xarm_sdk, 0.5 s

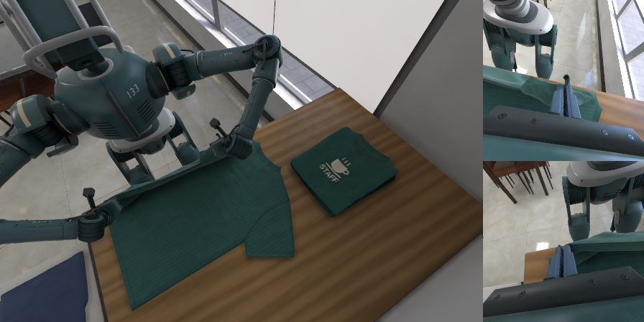R 227 -213 88, -72 1 -69, 1 100 1, 4. L 271 244 165, -72 0 -69, 0 100 0, 4. Base. Camera 753 87 849, -46 22 -86, 52 85 -6
right.set_servo_cartesian([227.3, -213.0, 88.2, 179.5, -46.1, -179.9])
right.set_gripper_position(28)
left.set_servo_cartesian([271.5, 244.4, 165.3, 179.9, -46.0, 180.0])
left.set_gripper_position(29)
base.move(0.0, 0.0, 0.0)

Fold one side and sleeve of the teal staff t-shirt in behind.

right.set_servo_cartesian([244.9, -214.6, 75.2, 179.5, -49.7, -179.7])
right.set_gripper_position(10)
left.set_servo_cartesian([311.3, 244.5, 136.9, 180.0, -49.2, 180.0])
left.set_gripper_position(18)
base.move(0.2, 0.0, 0.0)
